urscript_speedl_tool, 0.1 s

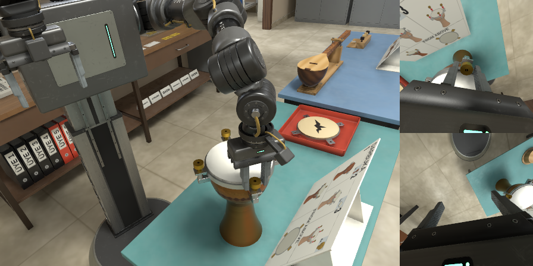R -330 235 539, 0 100 0, 80 0 60, 110. L 81 471 469, 0 100 0, -97 0 -26, 35. Base. Camera 780, -6 57 82, 100 10 0

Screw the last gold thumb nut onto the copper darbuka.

speedl(in_tool([0.000, 0.000, 0.000, 0.00, 0.00, 0.00]), a=5) # right
rq_move(0) # right
speedl(in_tool([-0.002, 0.004, -0.003, -0.01, 0.01, -2.29]), a=5) # left
rq_move(173) # left
set_base([0.000, 0.000, 0.00])
